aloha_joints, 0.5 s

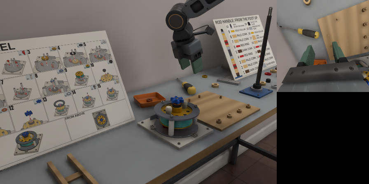R joints -13 40 83 -21 68 -55, 562 51 878, -8 -36 -93, -98 21 0, 54. Torso joints 425. Base. Camera 57 778 1119, 68 -63 -36, -68 -73 -1
[-0.227, 0.698, 1.449, -0.372, 1.187, -0.963, 0.57, 0.425, 0.000, 0.000, 0.000]

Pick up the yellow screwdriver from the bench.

[-0.116, 0.579, 1.725, -0.691, 0.614, -1.738, 0.57, 0.425, 0.000, 0.000, 0.000]
